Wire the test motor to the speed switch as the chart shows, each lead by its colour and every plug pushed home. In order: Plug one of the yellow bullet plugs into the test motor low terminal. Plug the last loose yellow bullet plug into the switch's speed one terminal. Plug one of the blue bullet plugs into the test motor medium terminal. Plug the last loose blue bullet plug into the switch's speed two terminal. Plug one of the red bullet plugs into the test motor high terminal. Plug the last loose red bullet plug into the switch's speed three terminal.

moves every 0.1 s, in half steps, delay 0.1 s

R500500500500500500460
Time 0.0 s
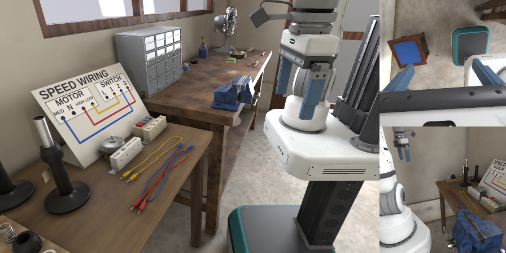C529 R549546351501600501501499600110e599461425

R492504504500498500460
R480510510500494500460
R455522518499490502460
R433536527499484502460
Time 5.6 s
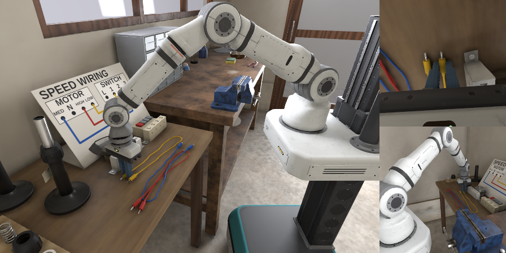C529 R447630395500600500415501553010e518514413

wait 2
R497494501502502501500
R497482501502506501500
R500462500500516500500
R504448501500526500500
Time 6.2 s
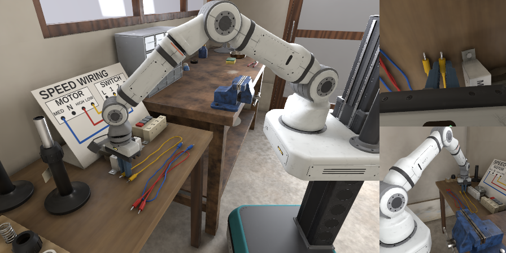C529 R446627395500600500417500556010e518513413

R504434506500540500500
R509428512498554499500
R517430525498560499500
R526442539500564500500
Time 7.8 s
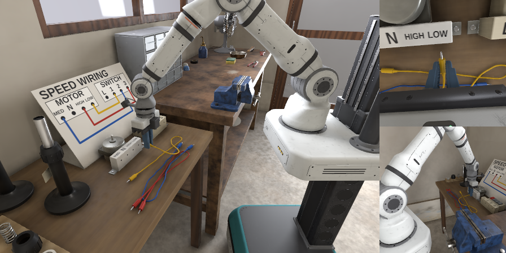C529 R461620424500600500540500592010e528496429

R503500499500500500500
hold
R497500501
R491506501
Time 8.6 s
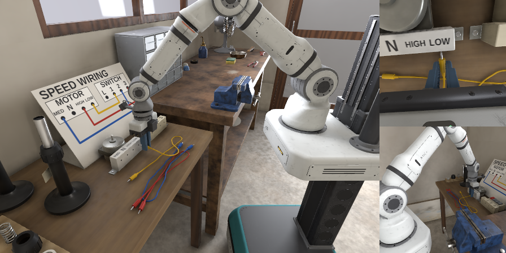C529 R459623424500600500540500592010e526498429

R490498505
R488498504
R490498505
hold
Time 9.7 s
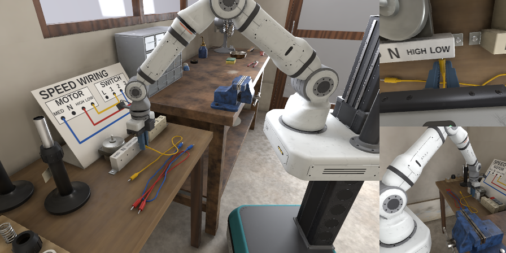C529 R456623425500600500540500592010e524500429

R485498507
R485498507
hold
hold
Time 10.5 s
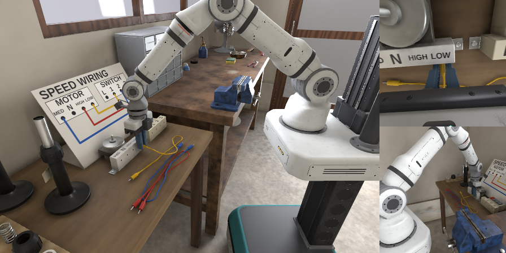C529 R454623426501600500540500592010e523501430

R503498499
hold
hold
hold
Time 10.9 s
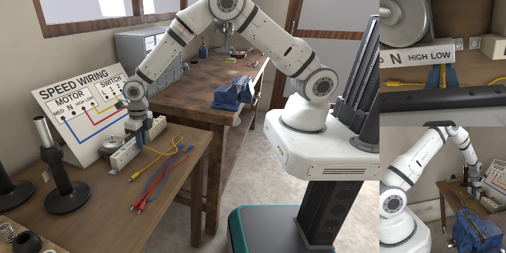C529 R454623426500600500540500592010e524501430

R500500500500500500515
R500500500500500500511
hold
hold
R500498500
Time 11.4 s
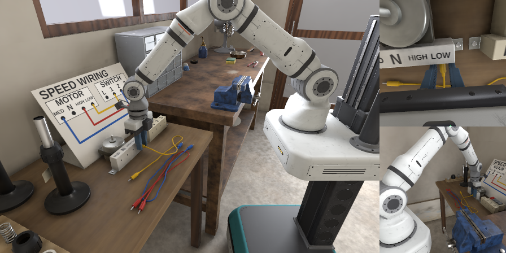C529 R454623426500600500540500592021e523501430

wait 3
R500492500500498500500
R501480498500494500500
R504468495500484500500
R508464490500472500500
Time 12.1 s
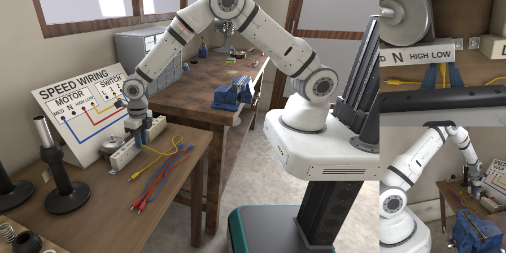C529 R454621426500600500538500592021e524500430

R506466479500458500500
R504474465500446500500
R498486453500440500500
R496496441501436498500
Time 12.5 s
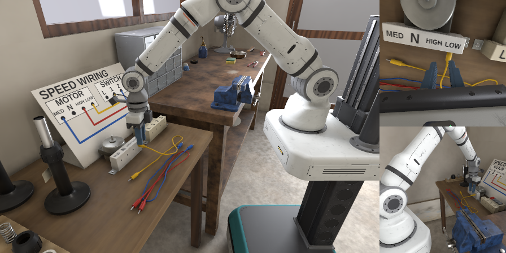C529 R455614421500600500509500600021e528496428

R494504434503434499500
R490506433502434501500
R492506433500436500500
R491506435500438500500
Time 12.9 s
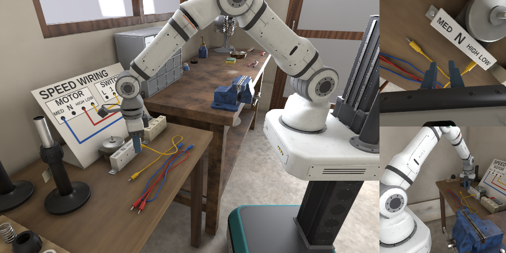C529 R454614408500600501460500592021e527498420

R492506440500444500500
R495504449500452500500
R496502464498466499500
R499502478497480501500
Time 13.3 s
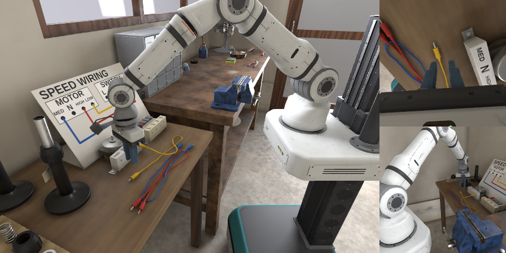C529 R452615395500600501426500567021e525502413

R499500491499490502500
hold
hold
hold
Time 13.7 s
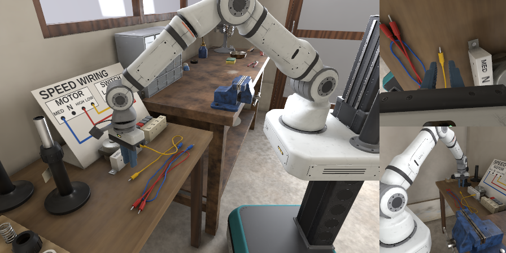C529 R452615392500600500419500559021e525502412

R504512501500498500500
R506526502500496500500
R506542502500494500500
R508554503500492500500
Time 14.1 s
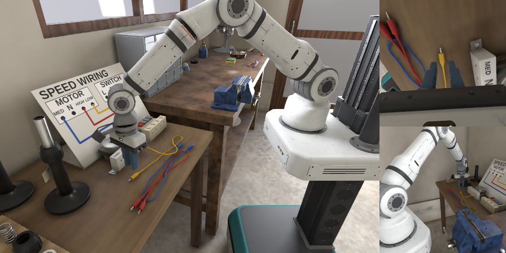C529 R453619392500600500418500557021e525503412

R506552502
R504542501500498500500
R500524500
R502514501
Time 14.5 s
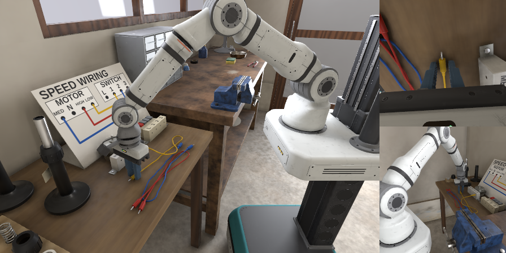C529 R454630392500600500416500555021e521508411

hold
hold
R500506500500500500479
hold
hold
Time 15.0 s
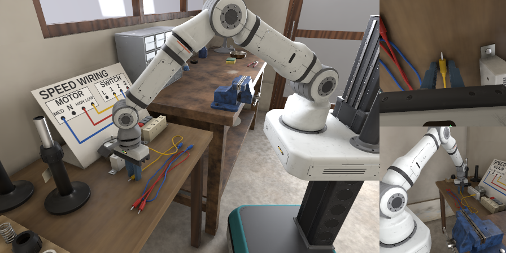C529 R454630392500600500416500555021e521509411

hold
hold
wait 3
R497492503
R497478503
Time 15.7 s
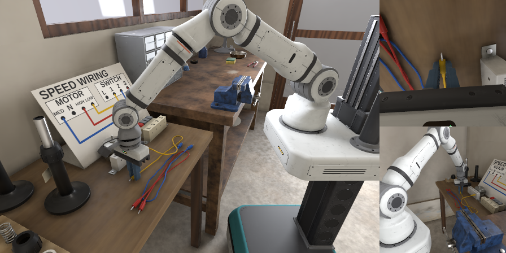C529 R454630392501600500416501555010e521509411

R501450503
R505430504
R508432520
R514446539
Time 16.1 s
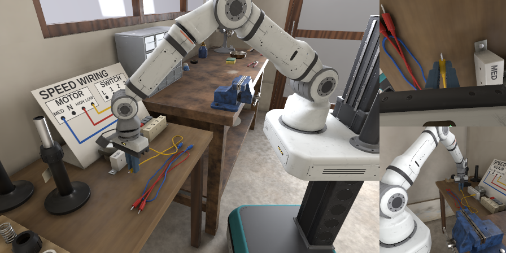C529 R454621393500600500416500555010e524503412

R523468566
R531484585
R535494593500508500500
R537498594501518498500
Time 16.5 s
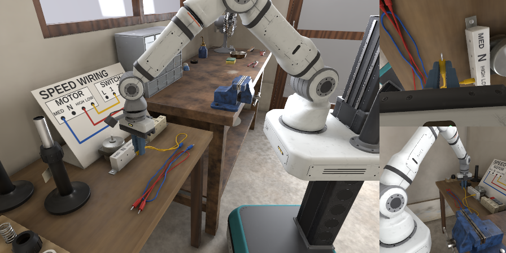C529 R458613406500600499416500555010e530495420

R533500586501532498500
R529500578500546500500
R527500573502558501500
R526500571503564499500
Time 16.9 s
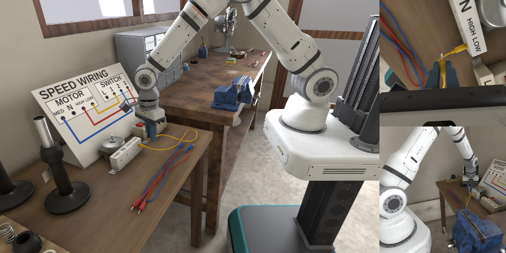C529 R466613425500600499431501573010e533489430

R526500569501564498500
R526500569500564500500
R524500568500566500500
R524502564500566500500
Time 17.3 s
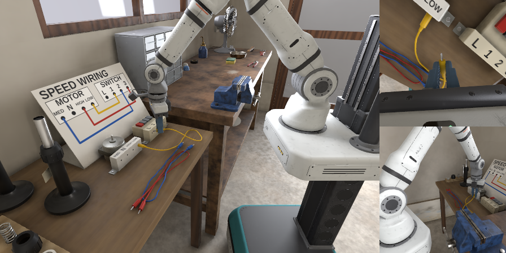C529 R471613441500600500474500597010e536487437

R517512553500564500500
R507522539500560500500
R498534525500550500500
R491540514500538500500
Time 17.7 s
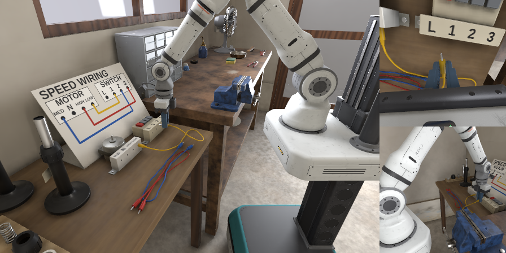C529 R475615452500600500522500597010e537487444

R489534507500522500500
R490522503500510500500
R497510503
R499502502
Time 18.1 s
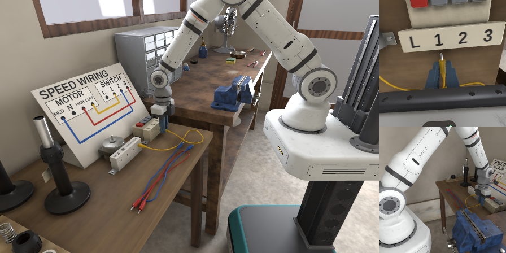C529 R473622454501600500541500591010e532492445

hold
hold
R496500501
R490498503
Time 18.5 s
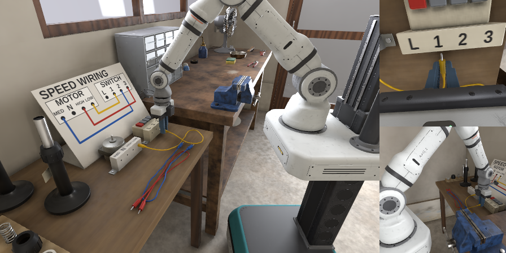C529 R473623454500600500541500591010e531492445

R486498503
R488500504
R490500505
R490500505
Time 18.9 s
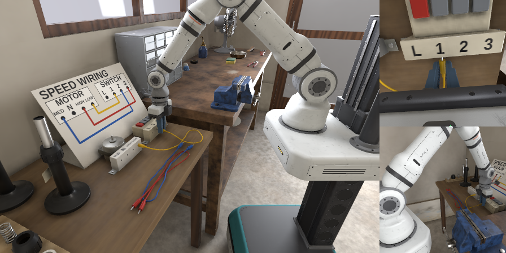C529 R470623455501600500541500591010e530493446

hold
hold
hold
R492500504
R487500506
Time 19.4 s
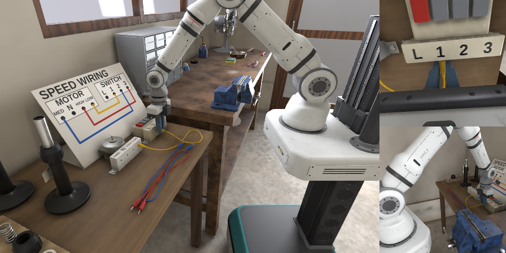C529 R469623456500600500541500591010e530494446

R485500507
R485500507
R485500507
hold
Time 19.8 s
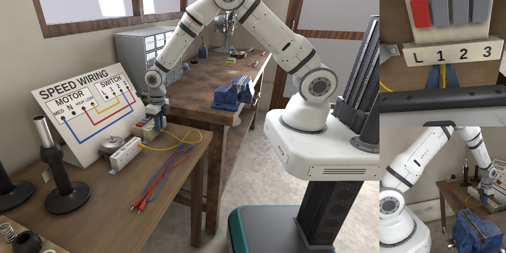C529 R467623456501600500541500591010e529495446

R490500505
hold
R494500504
R497500501
R500500500
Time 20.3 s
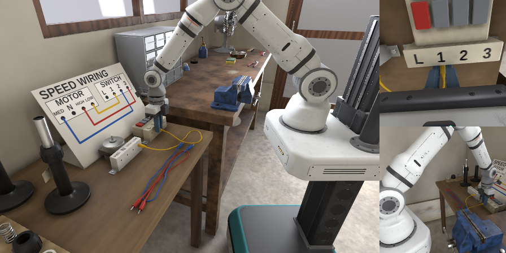C529 R467623456501600499541500591010e529495446

R502500501501500503500
R503500499
hold
hold
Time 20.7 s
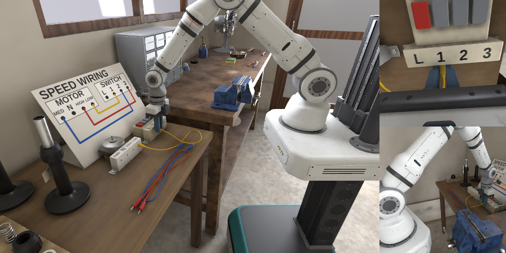C529 R467623456500600500541500591010e529495446

hold
R500500500500500500514
R500500500500500500510
hold
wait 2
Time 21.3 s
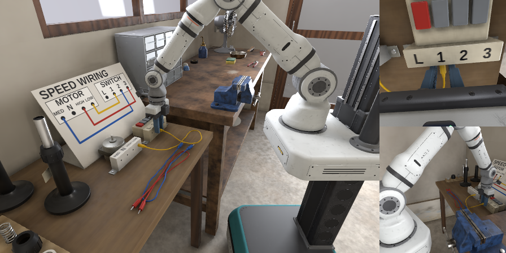C529 R467623456500600500541500591020e529495446

hold
R500490500500502500500
R503480499500506500500
R505470498500516500500
R508466496498528499500
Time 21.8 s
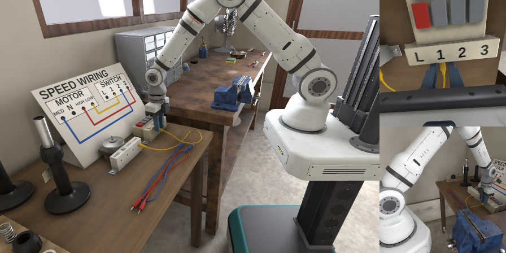C529 R468620456500600500544500590020e530493446

R516466491498542499500
R524470487500554500500
R535482481500560500500
R540494476500564500500
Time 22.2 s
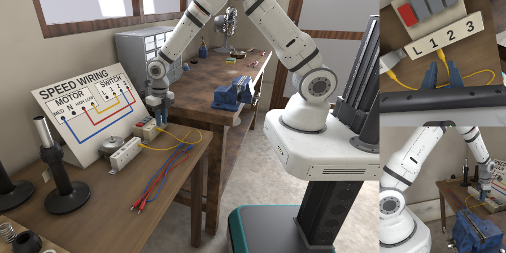C529 R471613454500600500572500569020e535488445

R545502476498566499500
R546504472498566499500
R548504473500566500500
R548504473500564500500
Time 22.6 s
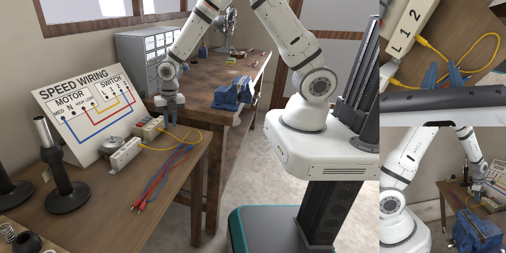C529 R481614448500600500596500526020e540483442

R548504473498564499500
R548504473498566499500
R546504472500566500500
R546504472500564500500
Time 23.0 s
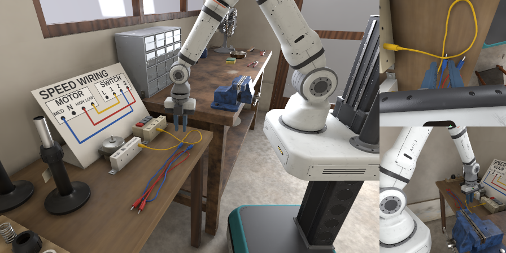C529 R492614442500600500597500477020e545480439

R543504475498556499500
R535504481498548499500
R524502485500534500500
R514500490500522500500
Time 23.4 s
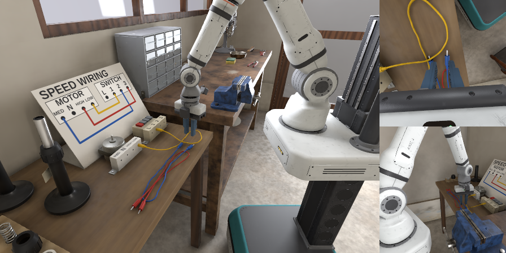C529 R500615437500600500581500441020e548477436

R508500496
hold
R500500500500500500500
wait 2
R498512495500498500500
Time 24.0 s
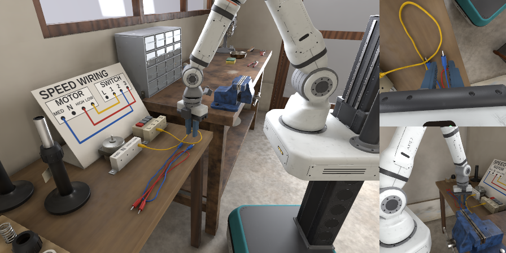C529 R502615436500600500576500436020e549476435

R494526492500496500500
R491542488500496500500
R490554486500496500500
R494552487500496500500
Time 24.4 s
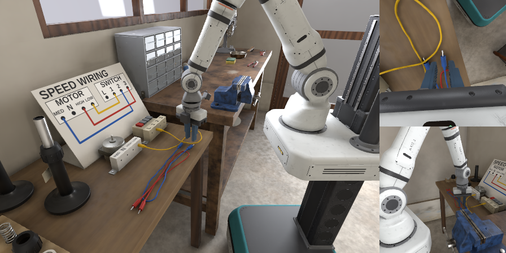C529 R501621435500600500578500437020e545480434

R498542495
R500526500
R500514500
R500504500
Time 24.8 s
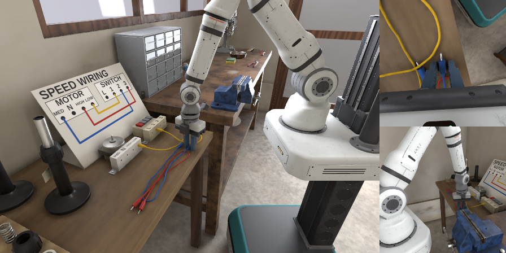C529 R500629433501600500579499438020e538485434

hold
hold
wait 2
R500500500500500500479
hold
